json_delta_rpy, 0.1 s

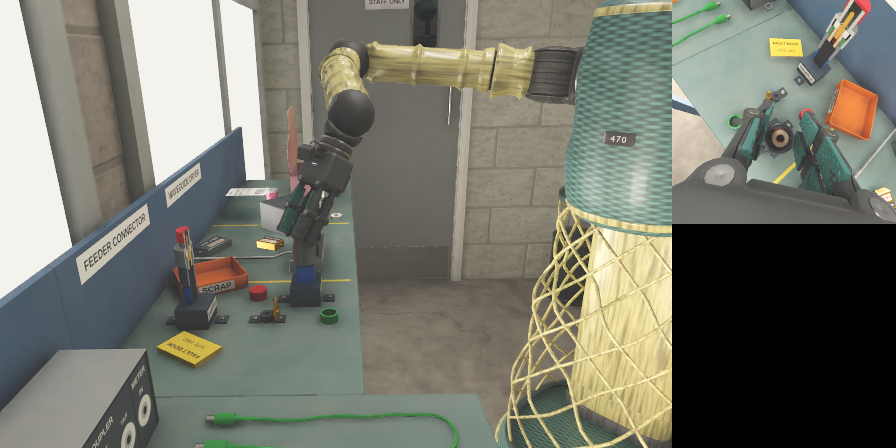R 821 -283 146, 54 -3 -84, -6 -100 0, 37. Base. Camera 1304 413 449, -60 -73 -33, -77 64 -3

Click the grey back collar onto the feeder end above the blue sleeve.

{"arm": {"position": {"x": 0.9, "y": -0.3, "z": -5.1}, "grip": 0.00}}
